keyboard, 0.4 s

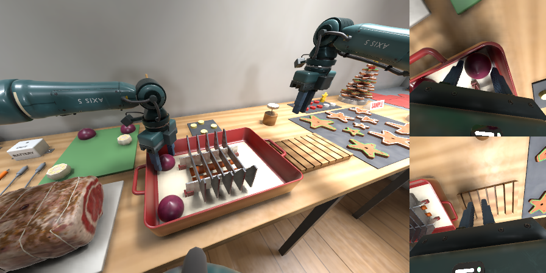R 327 188 441, -1 100 0, 95 1 31, 18. L -127 307 320, 0 100 0, 36 0 93, 62. Base. Head -3 34. Camera 338, 0 56 83, 100 0 0

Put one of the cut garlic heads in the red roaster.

L> r8 x1
